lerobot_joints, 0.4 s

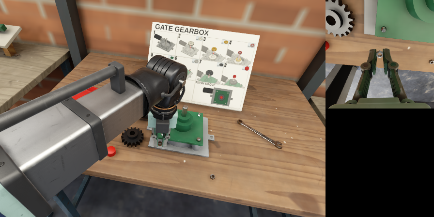R joints -3 89 72 72 0 -89 -38, 654 28 72, 0 0 -100, 65 -76 0, 12. Torso joints 682. Base. Camera 384 -172 512, 59 44 -68, 64 -76 6
{"j1.pos": -2.7, "j2.pos": 88.8, "j3.pos": 72.3, "j4.pos": 72.3, "j5.pos": -0.1, "j6.pos": -88.7, "j7.pos": -37.5, "grip.pos": 13, "t1.pos": 682.1, "forward.pos": 0.0, "left.pos": 0.0, "turn_left.pos": 0.0}

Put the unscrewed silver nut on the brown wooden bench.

{"j1.pos": -1.7, "j2.pos": 84.8, "j3.pos": 62.5, "j4.pos": 62.5, "j5.pos": -0.1, "j6.pos": -84.8, "j7.pos": 9.8, "grip.pos": 0, "t1.pos": 682.2, "forward.pos": 0.0, "left.pos": 0.0, "turn_left.pos": 0.0}
